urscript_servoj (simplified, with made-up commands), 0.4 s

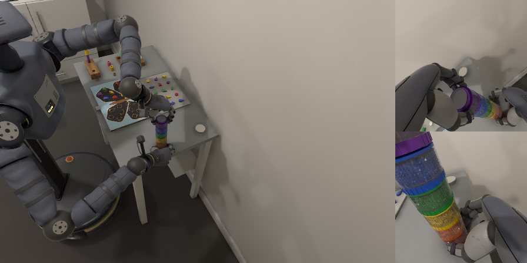R joints 42 41 -59 101 59 -34 59, 547 -31 22, -10 76 -64, 99 12 0, 40, tips 16 16 124, 24 73 125, 6 70 125, -10 43 56, -22 42 51. L joints 109 9 -99 94 72 -93 105, 544 -20 201, 0 0 -100, -93 -36 0, 42, tips 15 -17 124, 24 -73 125, 5 -74 125, -10 -40 59, -21 -39 54. Torso joints 621. Base. Camera 598 -685 1021, 9 60 -79, 99 0 11
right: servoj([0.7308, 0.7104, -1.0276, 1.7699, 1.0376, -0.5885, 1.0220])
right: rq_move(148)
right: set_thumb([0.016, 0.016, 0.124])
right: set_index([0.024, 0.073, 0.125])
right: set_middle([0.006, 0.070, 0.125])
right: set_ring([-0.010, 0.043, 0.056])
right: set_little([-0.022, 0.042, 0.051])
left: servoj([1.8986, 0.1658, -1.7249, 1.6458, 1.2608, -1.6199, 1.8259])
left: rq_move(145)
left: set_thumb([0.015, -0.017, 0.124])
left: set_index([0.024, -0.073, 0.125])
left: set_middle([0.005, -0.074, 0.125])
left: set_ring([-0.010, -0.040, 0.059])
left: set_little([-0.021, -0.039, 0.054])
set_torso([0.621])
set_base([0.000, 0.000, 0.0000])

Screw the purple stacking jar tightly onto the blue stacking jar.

right: servoj([0.8365, 0.5968, -0.9966, 1.4424, 1.7453, -0.8329, 0.1572])
right: rq_move(188)
right: set_thumb([0.019, 0.059, 0.109])
right: set_index([0.021, 0.049, 0.118])
right: set_middle([0.005, 0.051, 0.118])
right: set_ring([-0.011, 0.043, 0.056])
left: servoj([1.8210, 0.4178, -1.6566, 1.7661, 1.2855, -1.1328, 0.9513])
left: rq_move(184)
left: set_thumb([0.019, -0.059, 0.109])
left: set_index([0.022, -0.052, 0.120])
left: set_middle([0.005, -0.052, 0.117])
left: set_ring([-0.011, -0.042, 0.057])
left: set_little([-0.021, -0.040, 0.052])
set_base([0.000, 0.000, -0.0002])
